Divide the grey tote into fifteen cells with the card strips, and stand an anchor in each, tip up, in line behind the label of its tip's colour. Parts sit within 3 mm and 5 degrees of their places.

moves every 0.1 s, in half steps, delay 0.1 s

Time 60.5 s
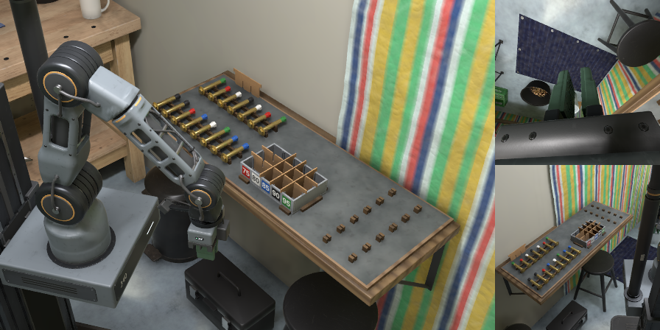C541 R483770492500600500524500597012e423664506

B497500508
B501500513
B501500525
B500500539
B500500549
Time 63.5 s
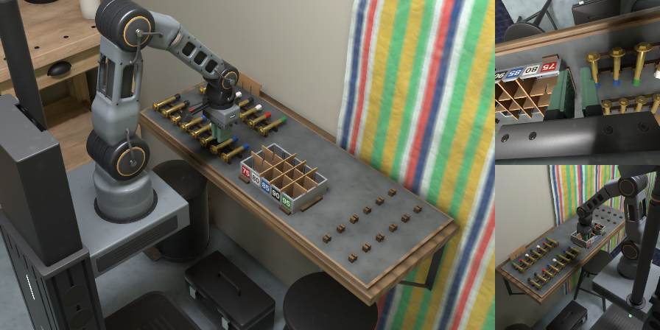C541 R491770597500600500435500576012e444664556

R499500496
hold
hold
hold
hold
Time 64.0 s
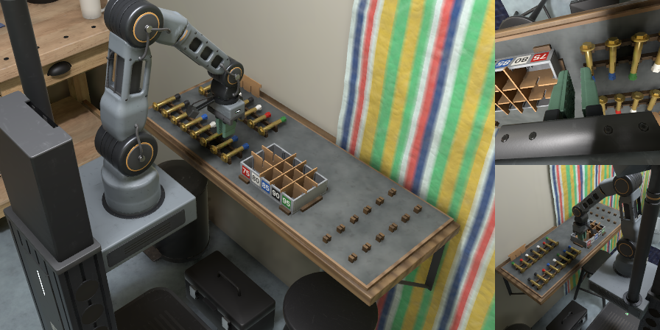C541 R493770601500600500433500575012e447664559

hold
R506502523500488498500
R512506549500476498500
R516508563500468498500
R515508567501464496500
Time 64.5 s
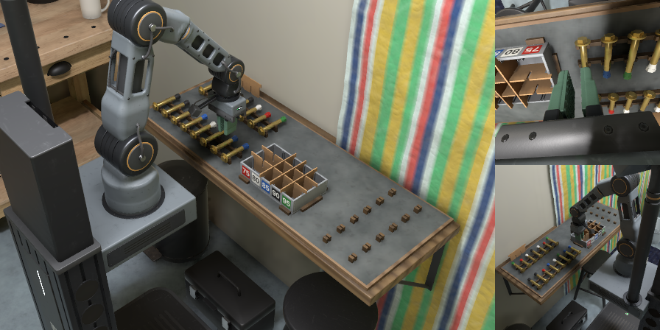C541 R494770606501600500427501568012e449664562

R515508567501464496500
R517508570501466496504
R517508568501466496500
R517506570501464496507
R517508570501464496500
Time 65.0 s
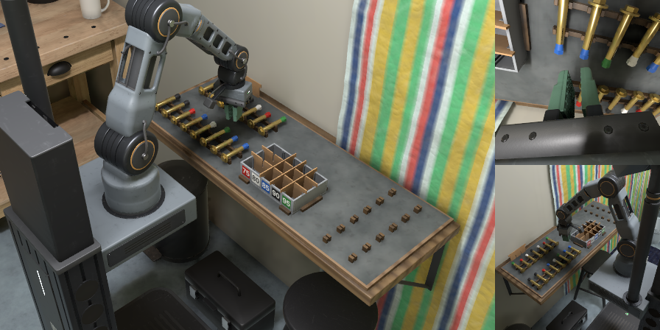C541 R499773626505600501407504537013e457670576

R517508568501466496504
R517508568501464496500
R517508570501464496503
R515508569501466496500
R515508567501466496500
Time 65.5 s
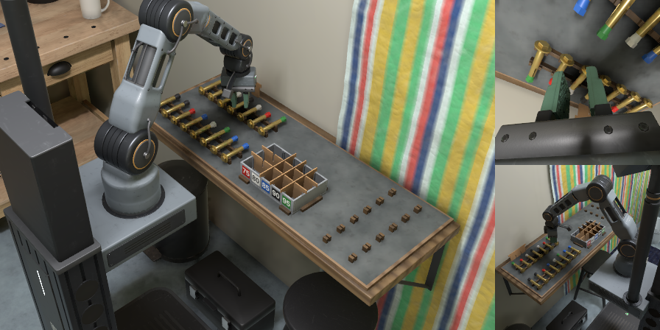C541 R503775644507600502401507508024e461676586

R517508570501464496500
R517508568501464496505
R515506567501466496500
R515506569501466496500
R517508570501466496500
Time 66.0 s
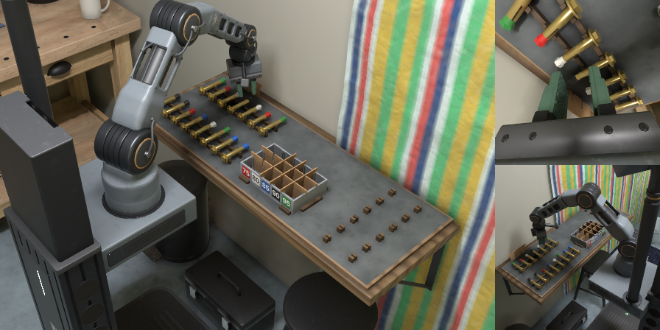C541 R508776663510599505404511475029e465686597

R517510568501464496500
R517508570501464496500
R515508567500466498500
R514506561502470498500
R512506551503474496500
